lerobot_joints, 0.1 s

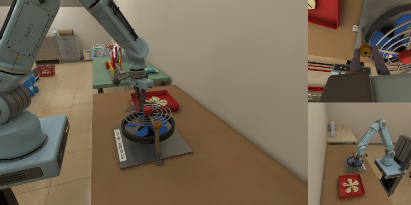R joints 16 30 31 114 -35 48 -8, 505 65 140, 1 0 -100, 41 -91 0, 26. Torso joints 522. Base. Camera 356 -621 429, 28 87 -41, 95 -31 -2
{"j1.pos": 15.5, "j2.pos": 29.6, "j3.pos": 31.1, "j4.pos": 114.5, "j5.pos": -35.1, "j6.pos": 48.3, "j7.pos": -7.9, "grip.pos": 37, "t1.pos": 522.1, "forward.pos": 0.0, "left.pos": 0.0, "turn_left.pos": 0.0}

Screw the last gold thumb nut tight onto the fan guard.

{"j1.pos": 9.6, "j2.pos": 29.1, "j3.pos": 23.3, "j4.pos": 112.9, "j5.pos": -29.2, "j6.pos": 48.2, "j7.pos": 15.6, "grip.pos": 22, "t1.pos": 522.0, "forward.pos": 0.0, "left.pos": -0.2, "turn_left.pos": 0.0}
